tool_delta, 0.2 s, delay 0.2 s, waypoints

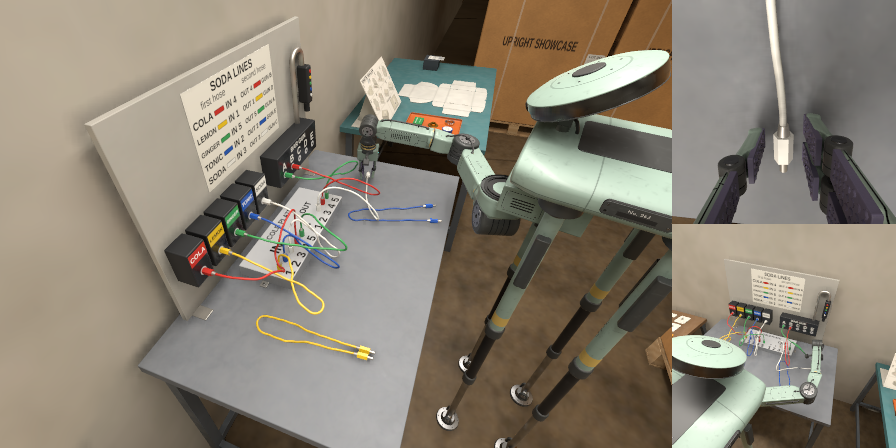R 129 887 1332, 3 99 16, -98 0 18, 32. Base. Camera 915, -1 66 75, 100 1 0

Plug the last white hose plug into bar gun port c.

R501500507500501501500 B500500500
